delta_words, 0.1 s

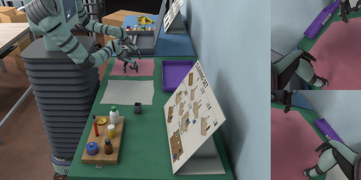R -59 741 1367, -1 100 0, 100 1 0, 42, tips 13 2 104, 13 77 105, 5 37 63. L -39 741 1564, -1 100 1, -98 -1 20, 43, tips 13 -2 105, 13 -77 105, 5 -37 63. Base. Camera 763, -2 54 84, 100 4 0

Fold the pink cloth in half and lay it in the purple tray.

R down 7 tipaway 0 open 1t500500500i500500500m500501499 L left 1 down 7 open 1t500500500i500500500m500500500 B500500500
